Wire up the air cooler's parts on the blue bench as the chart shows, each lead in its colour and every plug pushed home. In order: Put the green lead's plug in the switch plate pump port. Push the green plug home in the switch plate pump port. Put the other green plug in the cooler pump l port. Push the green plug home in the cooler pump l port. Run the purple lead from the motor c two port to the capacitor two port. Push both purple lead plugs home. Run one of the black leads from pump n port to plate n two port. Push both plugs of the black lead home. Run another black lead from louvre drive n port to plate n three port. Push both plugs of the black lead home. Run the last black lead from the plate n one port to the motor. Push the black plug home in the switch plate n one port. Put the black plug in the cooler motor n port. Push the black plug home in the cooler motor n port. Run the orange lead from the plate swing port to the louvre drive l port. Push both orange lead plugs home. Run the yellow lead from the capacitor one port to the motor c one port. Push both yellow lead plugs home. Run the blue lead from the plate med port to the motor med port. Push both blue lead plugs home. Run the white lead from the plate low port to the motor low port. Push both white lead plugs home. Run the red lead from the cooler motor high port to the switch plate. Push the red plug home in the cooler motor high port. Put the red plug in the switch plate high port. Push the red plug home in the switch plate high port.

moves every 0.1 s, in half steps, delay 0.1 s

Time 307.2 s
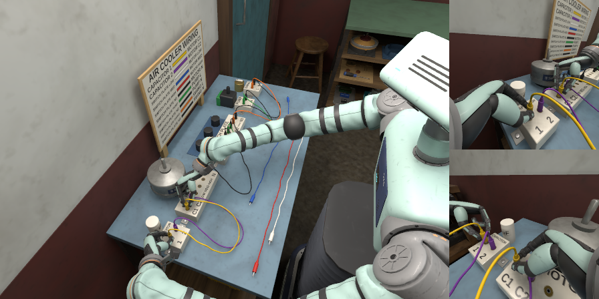C548 R464692364501573432401510509002t514527605i516545606m506537553e556658418 L455691335543568560580502440000t513468603i513449605m506462553e523673273

R504504499t499513496i499489495m500500502 Lt500497499i500503499
R504502499t499504498i498499498m500500505 L502496502t500501500i500499500
R502500500t499499499i498507499m500501506 L502494502t500501500i500499500
R504496499500500502500t499498499i499509499m500500505 L502492502t500502500i500498500
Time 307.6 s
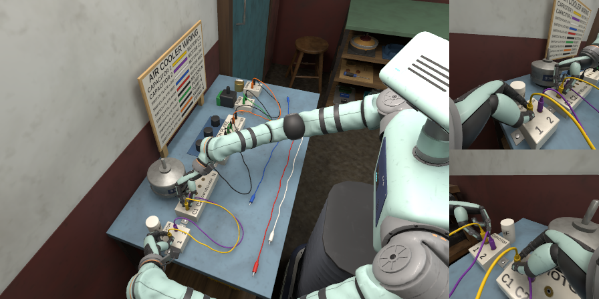C548 R464692364502573432401511509004t514526605i514547605m506537557e556658418 L454691335543568559580502440002t513470604i513448606m506462553e523673273

R506486499497500507500t498498500i498509500m500500504 L503486504498500500500t500502500i500498500
R508478500494500511500i499505500m500499503 L505480503
R510476500492500514500 L505480503496500501500
R510478498492498514500i500499500 L505482505t500501500m500500502
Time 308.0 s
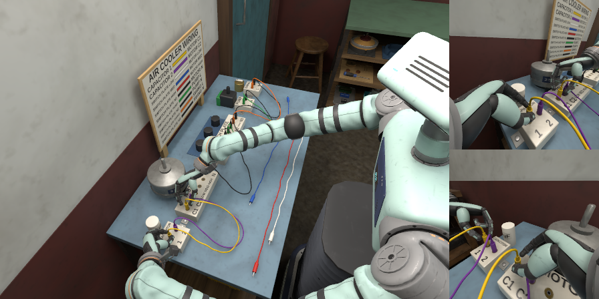C548 R464689364497572430401505509010t512524605i513555605m506537561e558660420 L455689335543569559580501440005t513471604i513446606m506462553e522673272

R506486499t500501500 Lt500502501m500500505
R504494499498500502500 Lt500503501m500502506
Lm499501506
Lt500502500m499499503
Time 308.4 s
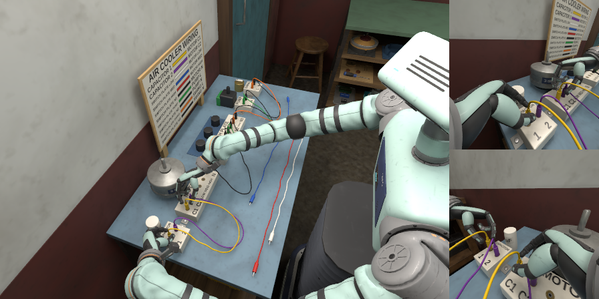C548 R465687363494570428400500508008t512524605i513554605m506537562e559661422 L455687335543569558580501440007t513474604i513446606m506464558e522672272

Rt500503500i500498500 Lt500498500i500504500m499499504
R502496502t500506500i500496500 L502494502t500495500i500506500m500500503
R500498500 L500494500i500506500
Rt500505500i500495500 Lt500496500i501507500
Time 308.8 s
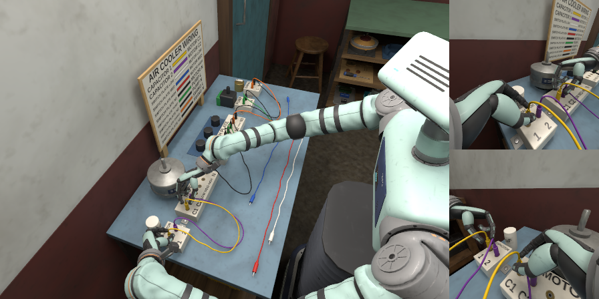C548 R465687363494570428400500508004t512528605i513552605m506537562e559661422 L455687336543569558580501440003t513472604i513449606m505463562e522672272

Rt500505500i500495500 Lt500496500i501507500
Rt501500500 Lt500496500i501507499
Rt500499500i500495500 Lt500497499i500505498
Rt501505498i501496498 Lt500492498i501509497m500500498
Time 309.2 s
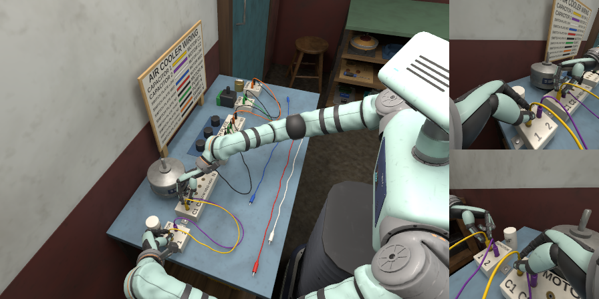C548 R465687363494570428400500508000t513530605i513547606m506537562e559661421 L454687335543569558580501440000t513470605i514455606m505464563e521672272

Rt501510497i501493497m500500498 L502498502t501486496i502514495m500500497
R502504500t501513496i501493497m500500497 L502504502t501485495
R502512502 L504512501m500500497
R502518502i502491496m500500497 L504518501m500500497
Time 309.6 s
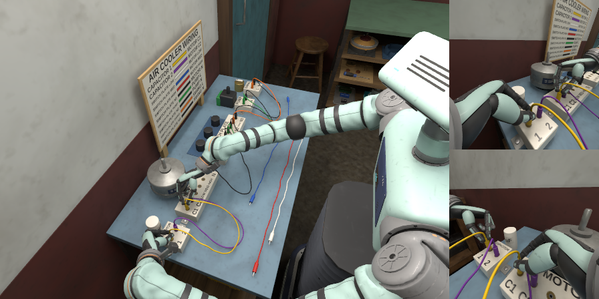C548 R465688363494569428400500508000t514532604i513547605m506537559e559661421 L454687335543569558580501440000t514471605i514457605m505464560e522672272

R502522502t500511496i502490496 L500524502i502513495
R500524502m500500497 L500526502498500498500
R498522500 L500526502m500500497
R498516500
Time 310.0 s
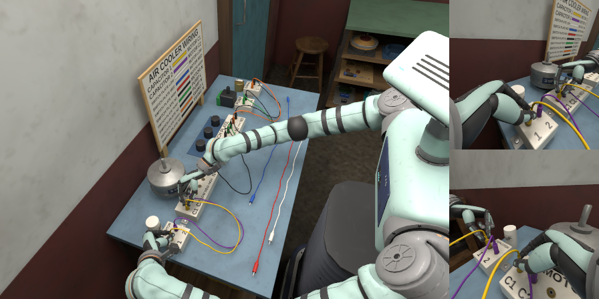C548 R465689363494569428400499508000t515532604i514547605m506537557e559662420 L454688336543569559580502440000t516471605i514457605m505464557e521672273

R498516500m500500498
Lt498484495m500500498
hold
Rm500500498
L506524501m500499499
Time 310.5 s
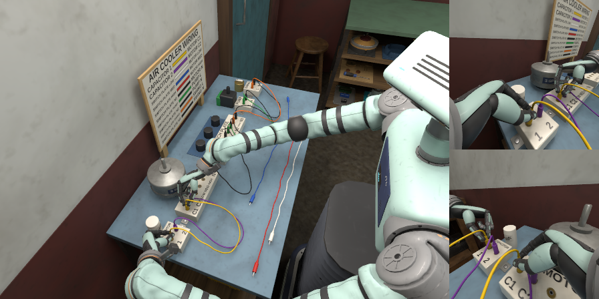C548 R465689363494569428400499508000t516532604i515547605m506537555e559662420 L454688336543569559580501440000t517471605i514458605m505463554e521671274

L508524498
L506526499
L502528500
L502528502t497488497i501508497m500500501
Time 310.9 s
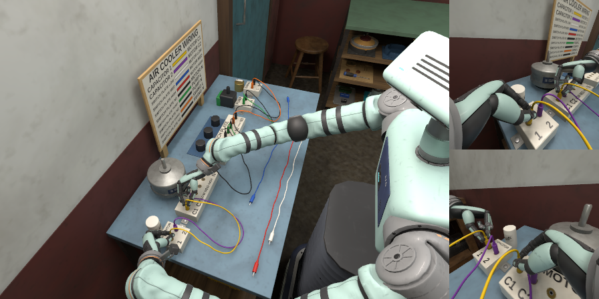C548 R465689363494569428400500508000t516532604i515547605m506537554e559662420 L454688335543569559580502440000t517471605i515457605m505463553e521672273

L503526504
L505520503t497487496i501509497m500500502
L507520503t497484495i501511496m500500501
Lt498483495i502512495
L507522503
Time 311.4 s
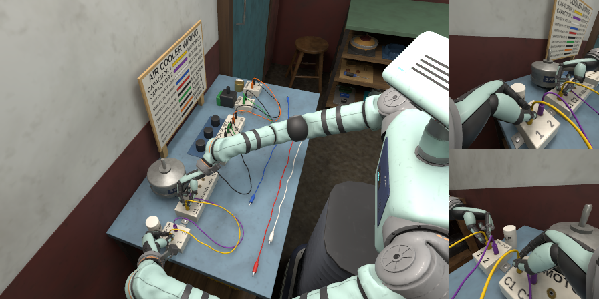C548 R465689363494569428400500508000t516532604i515546605m506537554e559662420 L454689336543569559580501440000t516472606i514458605m505463554e521672274

hold
Lt497483495i499515494m500500499
Rt498511496m500501499 L505516507i497515494
R500512500t498506497i500496498m500500501 L505512507t495490497i497510496m500500501
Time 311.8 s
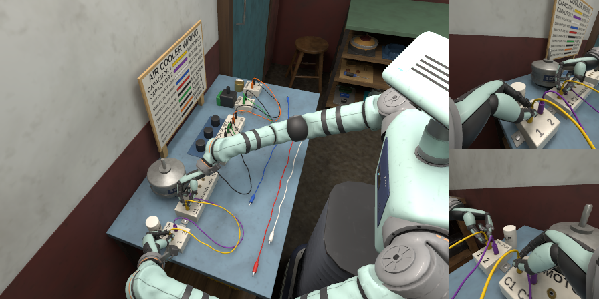C548 R465689363494569428400500508000t516532604i515546605m506537553e559662420 L454690335543569559580501440000t518469606i518455606m505463554e521672274

R500508500t497497499i499504500m500500505 L505510505t495501498i497499499m500500505
R500504500t497491500i498510501m500498507 L505502505t495508499i495489500m500501507
R502496502t497491500i498511501m500499504 L507496503t495508498i497486499m500501507e505506505
R505486503t496491501i498510501 L506488497t496508499i497482499
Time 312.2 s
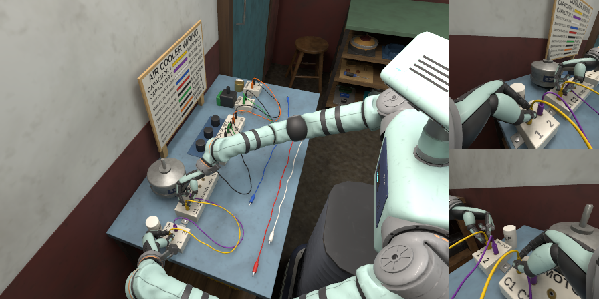C548 R465690363494569428400500508004t515527604i514552605m506536558e559662421 L454690336543569558580500440003t515473605i514452607m505463559e522673274

R507472507i500503500m499500502 L503472493i498491498
R516460517502500502500t500499500m499501503 L504460487498500502500t499501500i499499500
R522450528506500501500i500499500m500500502 L503450483494498503500
R532448541514500499500m500500502 L509446482487498507500
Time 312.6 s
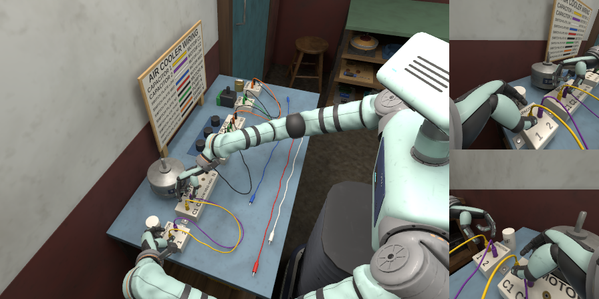C548 R465685365494570429400500509013t512521605i513557605m505536560e560661424 L454685334543570557580500440015t512479604i512440605m505464562e521672272

R545448552522500498500 L517448484482498512500
R557450560527500495500m500500501e521458567 L526450489476496515500
R564452567531498494500 L532452488473496518500
R567462571532498496500 L537464489473496518500
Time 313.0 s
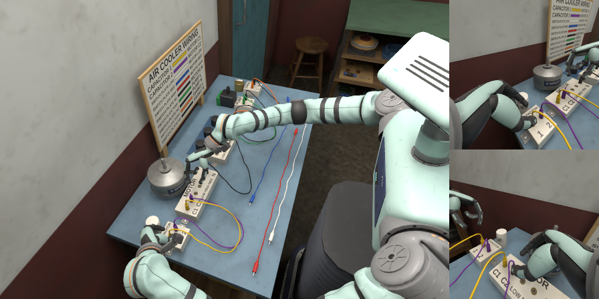C548 R476673378494582443400500509012t513522604i513557606m505536562e565652441 L458673330534582546582499443013t512478604i513443605m505464562e520667262

R569474574532498496500 L537476489472496516500
R570488576531498494500 L534486487474496515500
R570498578529500494500 L534496487476496515500e505496483
R572500578529500494500 L536500487476496513500
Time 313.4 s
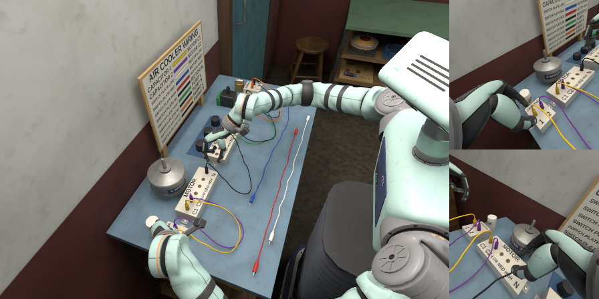C548 R490669396496593464400499509012t513522604i513557606m505536562e576644455 L465669327521593529584498446013t512478604i513443605m505464562e522664256

R572502578529498494500 L536500487474496513500
R572502576529498494500 L536500487474496515500
R572502578529500494500 L536500487474498515500
R572502578529500494500 L536500487476496515500
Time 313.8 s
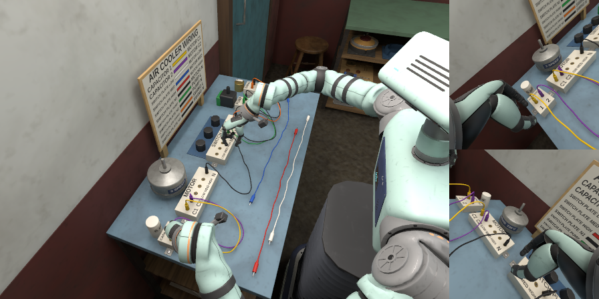C548 R504669411498599483400499509012t513522604i513557606m505536562e586639463 L471670324510599513586498449013t512478604i513443605m505464562e522662252

R572502578529500494500 L535500489476496515500
R572502576530500496500 L534502487474496513500e493488497
R572502578530500496500 L536502487474496513500
R572502578531500494500 L536500487474496515500
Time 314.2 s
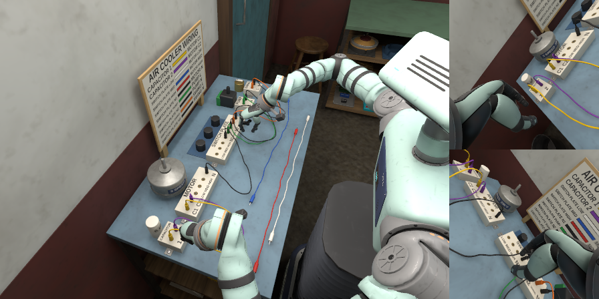C548 R519670429499600505400499509012t513522604i513557606m505536562e602632470 L478670320499600494588498453013t512478604i513443605m505464562e522659249

R570502576529500494500 L534500487474496513500
R567502575527500495500 L534502487476496513500
R562502567526500495500 L532502488478496512500
R548500550522500496500 L523500491483498509500
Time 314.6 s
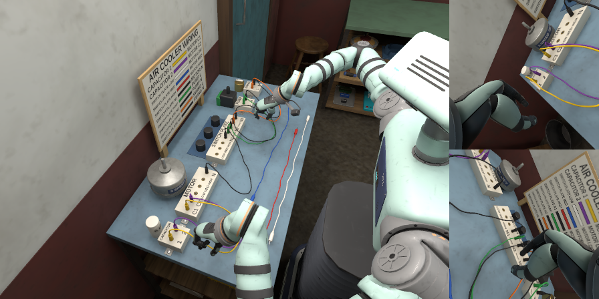C548 R536671449502596529400500509012t513522604i513557606m505536562e624618472 L486671317487595473590500456013t512478604i513443605m505464562e519653248

R531498533514500497500 L515498495489498506500
R515498515506500499500
L502498498
hold
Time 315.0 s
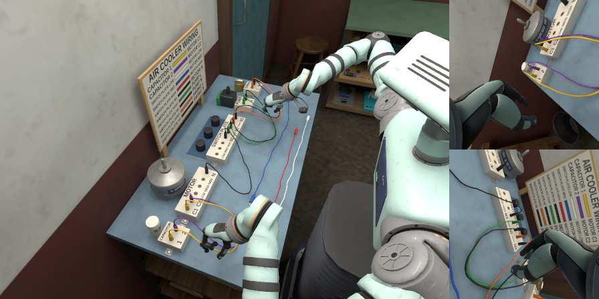C548 R542671455503593537400500508012t513522604i513557606m505536562e628614471 L489671316483593466590501457013t512478604i513443605m505464562e518652249

hold
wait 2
L504498497
R500498498 L504500497
hold
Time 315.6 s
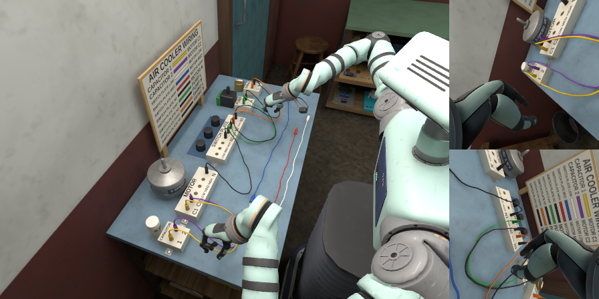C548 R542671455503593537400500509012t513522604i513557606m505536562e628614471 L489671315484593466590500457013t512478604i513443605m505464562e518652249

hold
hold
B500497500
B499489500
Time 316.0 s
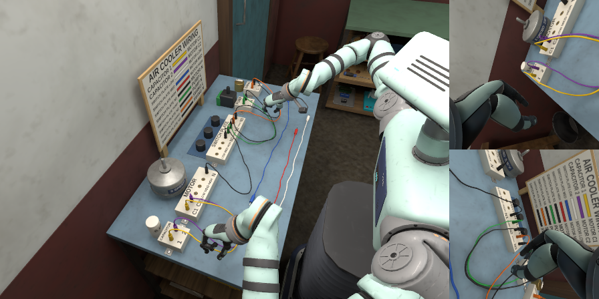C548 R541671455503593537400500509012t513522604i513557606m505536562e628615472 L489672315484593467590500457013t512478604i513443605m505464562e519652249

B497477500
L505494507498500500500 B495465500
B494454500
B493446499
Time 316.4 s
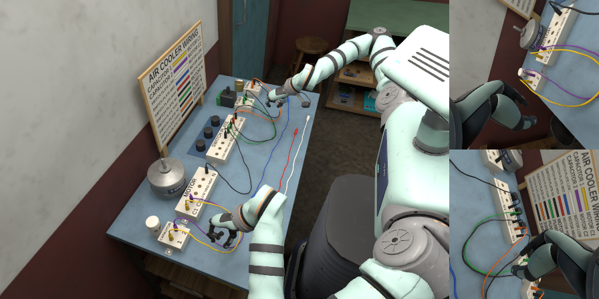C548 R548671468503593538400500509012t513522604i513557606m505536562e635614485 L496672328484593466590500457013t512478604i513443605m505464562e525651262

B492441499
B492439500
B492439500
B492441499
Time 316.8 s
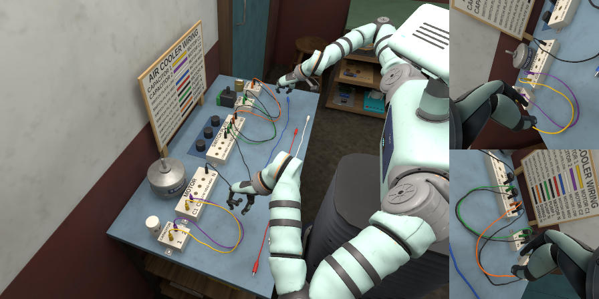C548 R560671489503593537400500509012t513522604i513557606m505536562e644615502 L507671350484593466590500457013t512478604i513443605m505464562e535652280

B493446499
B494453499
B495463500
B497475500
